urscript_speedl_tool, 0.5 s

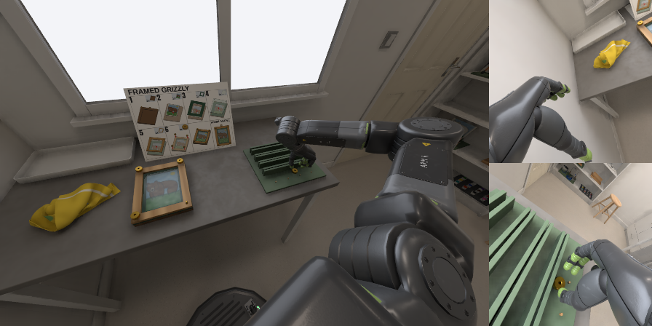R 254 484 483, 0 100 0, 96 0 27, 31, tips 15 24 124, 24 70 125, 6 70 125, -10 41 66, -21 39 59. L -480 190 -116, 0 100 0, 59 0 -81, 96, tips 15 12 123, 21 -106 124, 4 -106 125, -13 -107 122, -28 -104 102. Base. Head -36 41. Camera 539, 4 71 70, 100 -6 0

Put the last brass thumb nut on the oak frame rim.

speedl(in_tool([-0.001, 0.002, 0.049, 0.00, 0.00, 0.00]), a=5) # right
rq_move(173) # right
set_thumb([0.000, 0.000, 0.000]) # right
set_index([0.000, 0.000, 0.000]) # right
set_middle([0.000, 0.000, 0.000]) # right
set_ring([0.000, 0.000, 0.000]) # right
set_little([0.000, 0.000, 0.000]) # right
speedl(in_tool([0.000, 0.000, 0.000, 0.00, 0.00, 0.00]), a=5) # left
rq_move(0) # left
set_thumb([0.000, 0.000, 0.000]) # left
set_index([0.000, 0.000, 0.000]) # left
set_middle([0.000, 0.000, 0.000]) # left
set_ring([0.000, 0.000, 0.000]) # left
set_little([0.000, 0.000, 0.000]) # left
set_base([0.000, 0.000, 0.000])
set_head([0.00, 0.00])
